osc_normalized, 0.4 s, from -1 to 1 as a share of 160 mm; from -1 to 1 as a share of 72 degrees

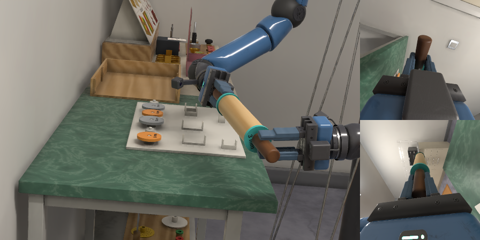R 455 -9 157, 30 95 -7, 13 -11 -98, 27. L 537 254 140, 89 -44 -9, 12 4 99, 28. Base. Camera 1241 1092 476, -50 -82 -27, -86 50 9

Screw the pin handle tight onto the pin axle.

[0.001, 0.002, 0.002, 0.038, 0.118, -0.010, 1.00, 0.000, 0.000, 0.000, 0.000, 0.000, 0.000, 1.00, 0.000, 0.000, 0.000]
